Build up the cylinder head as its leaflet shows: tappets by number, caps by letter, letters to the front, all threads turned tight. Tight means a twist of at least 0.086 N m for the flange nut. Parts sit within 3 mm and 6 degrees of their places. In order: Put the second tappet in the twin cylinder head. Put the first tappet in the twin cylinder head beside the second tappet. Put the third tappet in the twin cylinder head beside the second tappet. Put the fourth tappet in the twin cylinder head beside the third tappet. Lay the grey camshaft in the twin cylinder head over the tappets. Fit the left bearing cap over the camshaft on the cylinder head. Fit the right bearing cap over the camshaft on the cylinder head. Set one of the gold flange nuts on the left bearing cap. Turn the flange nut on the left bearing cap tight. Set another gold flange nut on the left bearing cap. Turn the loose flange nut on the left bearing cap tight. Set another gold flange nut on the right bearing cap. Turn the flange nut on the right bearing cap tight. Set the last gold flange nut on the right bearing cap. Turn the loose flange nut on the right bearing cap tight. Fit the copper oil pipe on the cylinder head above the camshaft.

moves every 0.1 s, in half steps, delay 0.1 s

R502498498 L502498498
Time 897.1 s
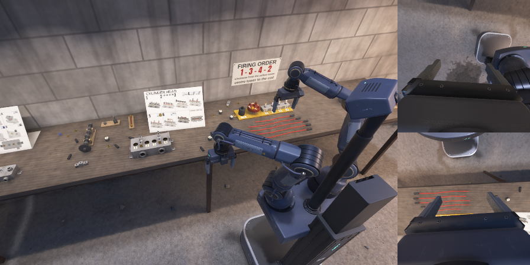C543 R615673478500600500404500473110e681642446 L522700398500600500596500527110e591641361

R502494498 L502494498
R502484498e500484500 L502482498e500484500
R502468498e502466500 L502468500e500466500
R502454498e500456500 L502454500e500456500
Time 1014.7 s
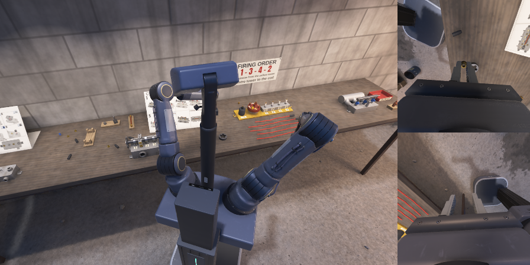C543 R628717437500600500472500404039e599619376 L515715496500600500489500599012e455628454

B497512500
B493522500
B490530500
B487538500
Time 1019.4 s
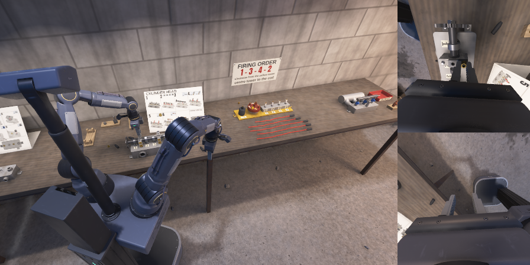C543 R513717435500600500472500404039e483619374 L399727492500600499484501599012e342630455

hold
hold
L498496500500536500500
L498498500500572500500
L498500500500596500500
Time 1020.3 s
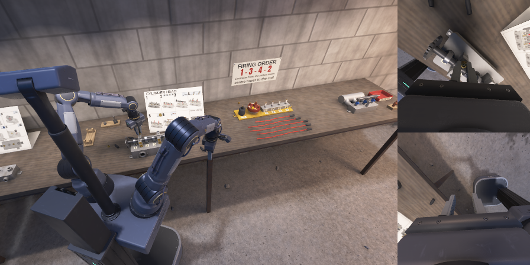C543 R513717435500600500472500404039e483618374 L399727493499600499572501569012e338634459

L500498498500616500500
L498498498500614500500
L500498498500616500500e482524518
L498500498500614500500
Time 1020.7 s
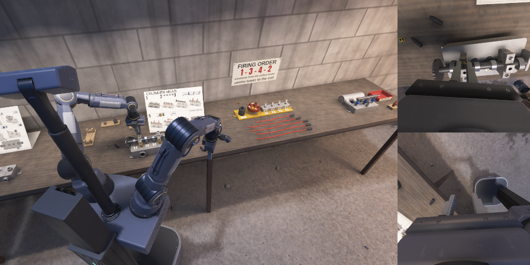C543 R513717435500600500472500404039e483619374 L400727493499600500600501492012e334638462

L498500498500616500500
L498500498500614500500e484528516
L500498498500614500500
L498500498500612500500
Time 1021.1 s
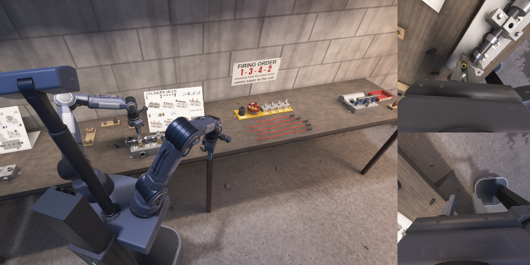C543 R513717435500600500472500404039e483618374 L400727492500600501560501420012e330643465

L498498498500616500500e486530516
L498498498500616500500
L498498498500612500500
L498498498500604500500e490528515
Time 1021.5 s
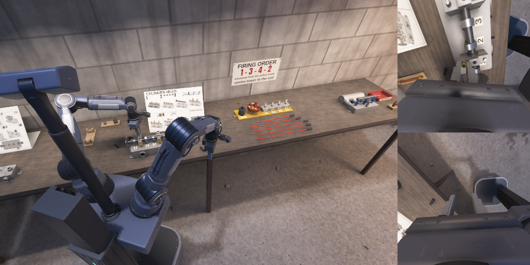C543 R513717435500600500472500404039e483619374 L400727492500600501481501402012e327649468

L498498498500588500510
L498498500500554500507
hold
hold
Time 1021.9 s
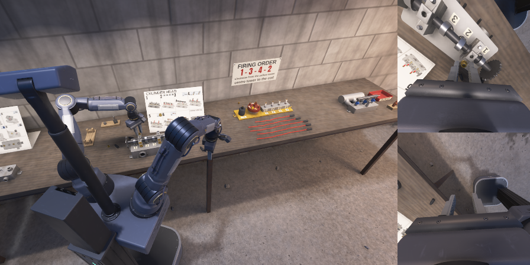C543 R513717435500600500472500404039e483618374 L400727493501600501435501424022e325654470

L500498498
L500492498
L500486498
L504488498
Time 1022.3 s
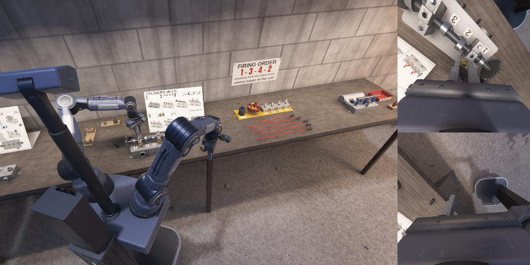C543 R513717435500600500472500404039e483618374 L400726493500600501435501424019e325653470

L510494499
L516498500
L518500500
L518500500498500500500
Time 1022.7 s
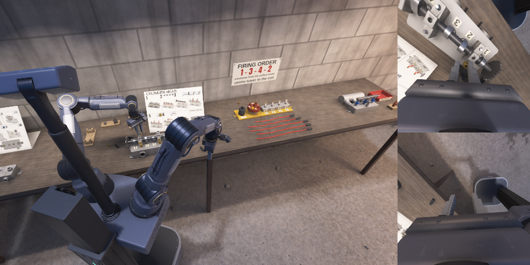C543 R513717435500600500472500404039e483618374 L402725493500600500435501424019e327653471

L514498502
hold
L500498498
hold
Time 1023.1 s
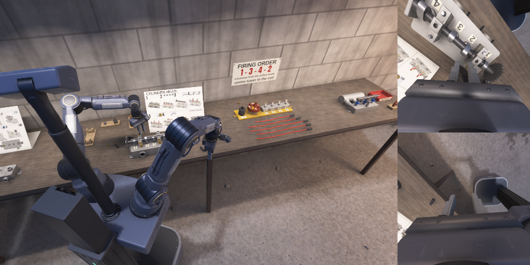C543 R513717435500600500472500404039e483618374 L405725493500600499435500424019e330654472

hold
L498500498500500500481
hold
hold
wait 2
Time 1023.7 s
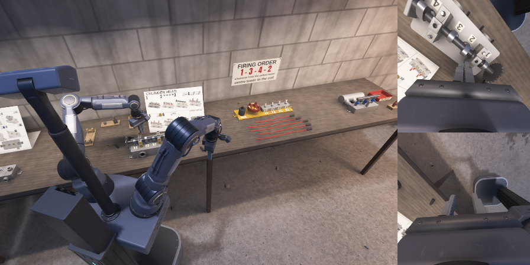C543 R513717435500600500472500404039e483618374 L405725493500600499435500424000e330654472

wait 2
L500504498502500500500
L497508494
L479506473e483500494
L460502461
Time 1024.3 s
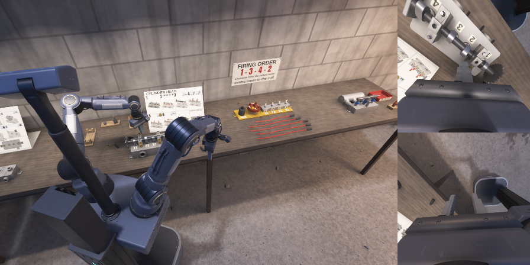C543 R513717435500600500472500404039e483618374 L405726493500600500435500424000e330654472

L447500486
L449500524500500502500
L480498554
L524500553
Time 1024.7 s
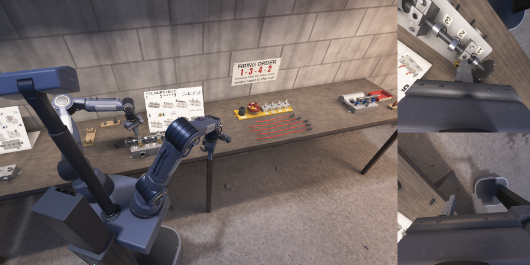C543 R513717434500600500472500404039e483619374 L396727490500600500435500424000e322653469

L556500521e545518525
L553498474e537506514
L519498442e504492496
L474496447
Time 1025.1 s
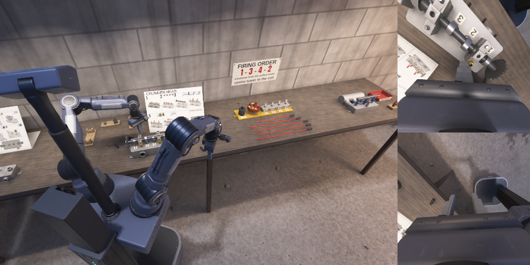C543 R513717435500600500472500404039e483619374 L403727494499600500435499424000e329655472

L442496477
L447498522
L480500554
L524502549
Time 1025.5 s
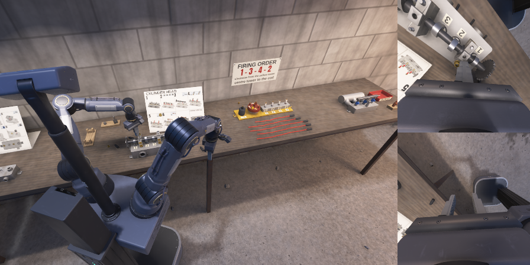C543 R513717434500600500472500404039e483619373 L396727490500600500435500424000e322653468

L549500514e545518525
L547500475
L514500449
L474500449
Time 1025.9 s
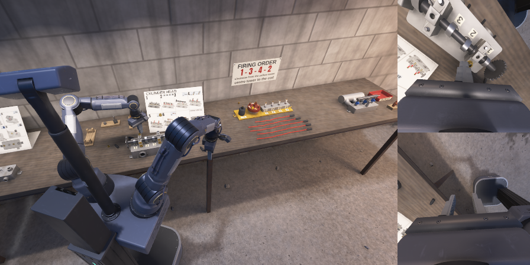C543 R513717435500600500472500404039e483619374 L403727494499600500435500424000e329655472

L450500482
L451502522
L485502547e497518510
L522502549e529526526
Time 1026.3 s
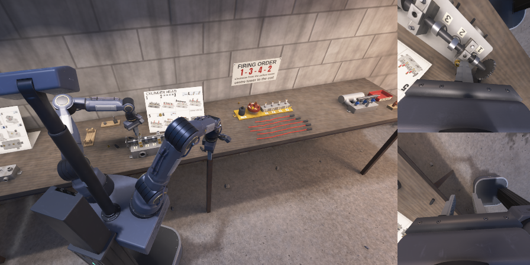C543 R513717434500600500472500404039e483619374 L396727490500600500435500424000e323652468

L549502516e545518525
L549502478
L516502450
L476502447
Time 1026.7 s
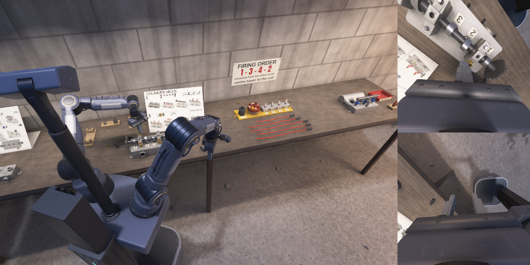C543 R513717435500600500472500404039e483619374 L403727494499600500435499424000e329655472

L450502478
L449502520
L482502548e497518510
L522502551e531526526
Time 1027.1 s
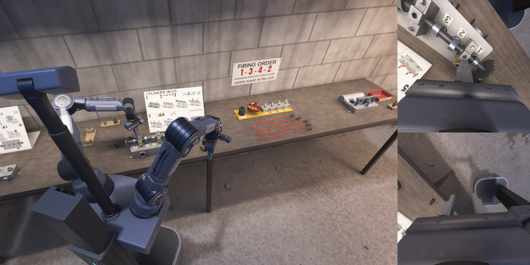C543 R513717434500600500472500404039e483619374 L396727490500600500435500424000e323652469

L549502516e545518525
L549502478
L516502450
L478502445
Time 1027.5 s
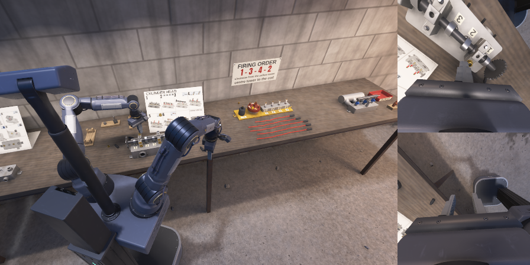C543 R513717435500600500472500404039e483619374 L403727495499600500435499424000e329656472

L450502478
L447502520
L482502548
L524502549e531526526
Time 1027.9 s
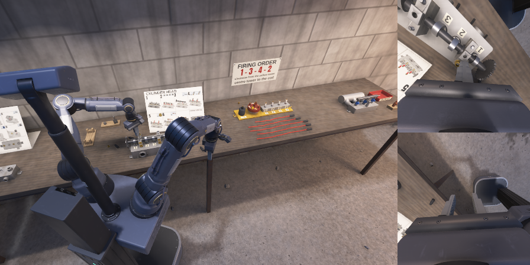C543 R513717434500600500472500404039e483619374 L396727490500600500435500424000e322653469

L549502516
L549504478
L516504448
L476504443
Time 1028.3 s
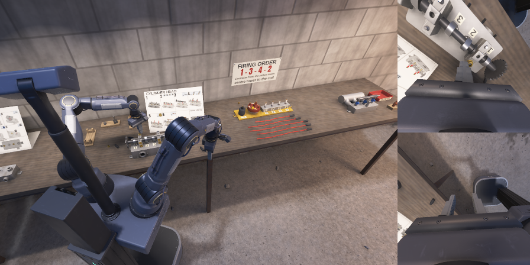C543 R513717435500600500472500404039e483619374 L403727495499600500435500424000e329655472

L450504478
L450504518e461506489
L480504548e495520509
L520504553e529526526
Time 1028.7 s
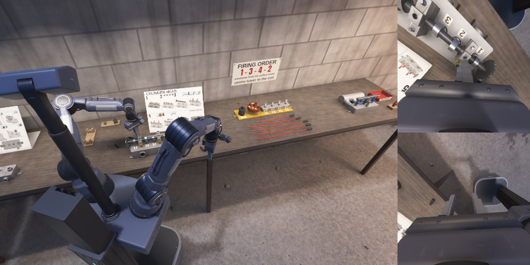C543 R513717434500600500472500404039e483619374 L397727490500600500434500425000e323653469

L546504519
L549504480
L518502450
L480502443
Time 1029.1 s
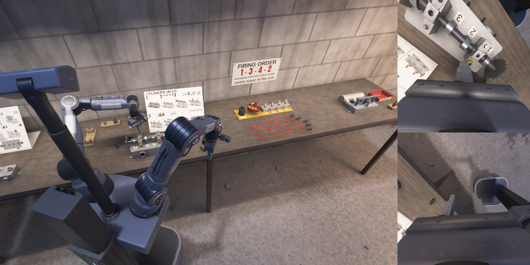C543 R513717435500600500472500404039e484619374 L402727495499600500435499424000e329656472

L452502476
L450502518e463506490
L482502548
L522502551
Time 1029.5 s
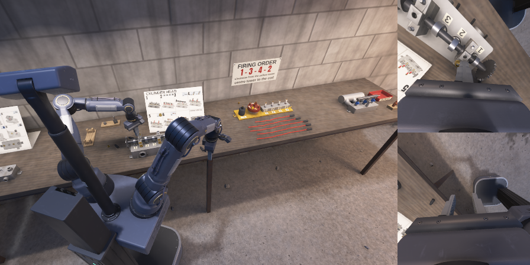C543 R513717434500600500472500404039e483619374 L396727490500600500434500424000e323653469

L548502518
L551502478
L518502448
L478502443e470488484
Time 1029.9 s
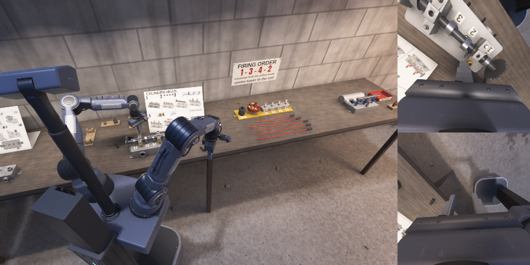C543 R513717435500600500472500404039e483619374 L403727495499600500435499424000e329655472

L452502476
L450502518
L481502546
L518502552500500500519
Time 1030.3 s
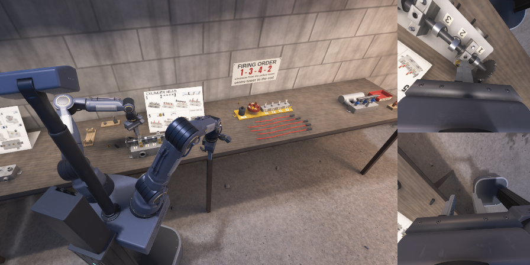C543 R513717434500600500472500404039e483618374 L397727490500600500434500424000e323653469

L526496533
L513492512
L499490490
L494494479
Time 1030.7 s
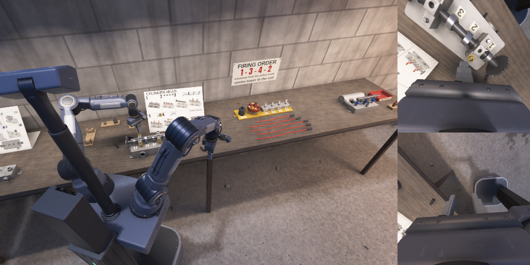C543 R513717435500600500472500404039e484618374 L399727498500600500435500424000e327655472

L495496475
L497498477e494500497
hold
L499500494
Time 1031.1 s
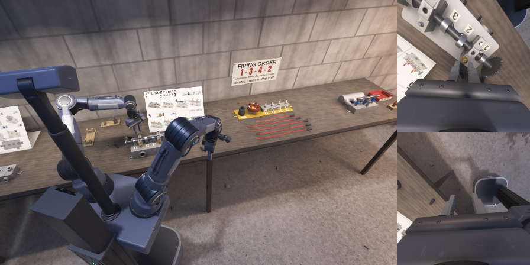C543 R513717435500600500472500404039e483618374 L399726494500600500435500424019e325654470

hold
hold
L500498500500534500500
L502498500500568500500
L502500500500582500500e498526514
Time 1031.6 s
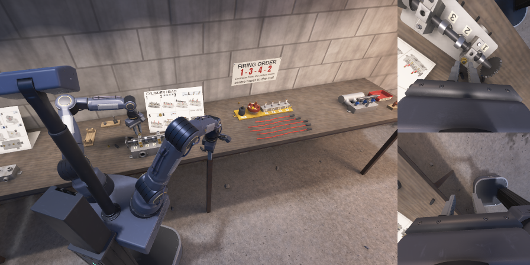C543 R513717435500600500472500404039e483619374 L399726493500600500428500431019e325655471

L502502500500576500500
L500508498500548500500
L498514498500518500481
L498512498
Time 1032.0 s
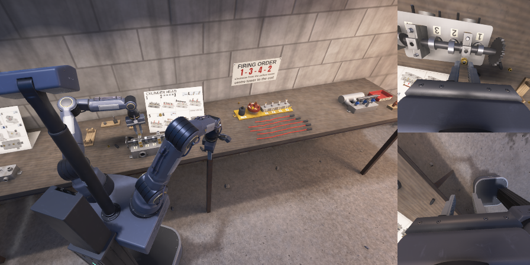C543 R513717435500600500472500404039e483618374 L399727494500600500403500475019e324659473

hold
hold
hold
hold
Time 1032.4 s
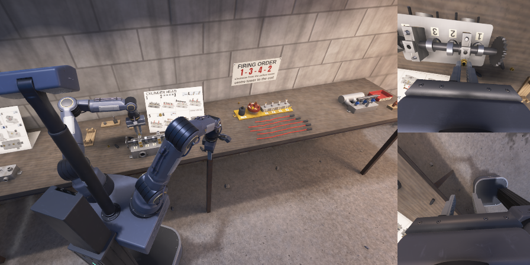C543 R513717435500600500472500404039e483618374 L399729494500600500403500476012e324660473

hold
L500498498500506500500
L500498498500514500500
L500498498500518500500
L500498498500518500500
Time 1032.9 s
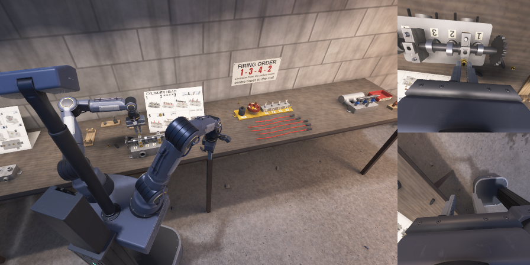C543 R513717435500600500472500404039e483618374 L399729494500600500402500480012e324660473

L498498498500496500500
hold
hold
hold
